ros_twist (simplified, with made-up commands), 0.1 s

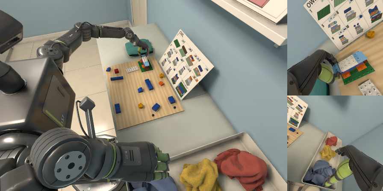R 370 -261 414, 0 0 -100, 100 0 0, 96, tips 15 -12 123, 21 106 124, 4 106 125, -13 107 122, -28 104 102. L 510 592 83, -2 -2 -100, -99 -14 2, 26, tips 15 -24 124, 22 -65 125, 6 -65 125, -10 -43 56, -22 -42 51. Base. Camera 377 -349 820, 7 59 -80, 99 -16 -3

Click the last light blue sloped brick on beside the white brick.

right_twist: {linear: {x: 0.000, y: 0.000, z: 0.000}, angular: {x: 0.00, y: 0.00, z: 0.00}}
right_gripper: {position: 0.096}
right_thumb: {thumb_x: 0.000, thumb_y: 0.000, thumb_z: 0.000}
right_index: {index_x: 0.000, index_y: 0.000, index_z: 0.000}
right_middle: {middle_x: 0.000, middle_y: 0.000, middle_z: 0.000}
right_ring: {ring_x: 0.000, ring_y: 0.000, ring_z: 0.000}
right_little: {little_x: 0.000, little_y: 0.000, little_z: 0.000}
left_twist: {linear: {x: 0.004, y: -0.005, z: -0.003}, angular: {x: -0.11, y: -0.07, z: -0.22}}
left_gripper: {position: 0.011}
left_thumb: {thumb_x: -0.011, thumb_y: 0.008, thumb_z: 0.000}
left_index: {index_x: 0.000, index_y: 0.000, index_z: 0.000}
left_middle: {middle_x: 0.000, middle_y: 0.000, middle_z: 0.000}
left_ring: {ring_x: 0.000, ring_y: 0.000, ring_z: 0.000}
left_little: {little_x: 0.000, little_y: 0.000, little_z: 0.000}
cmd_vel: {linear: {x: 0.000, y: 0.000}, angular: {z: 0.00}}
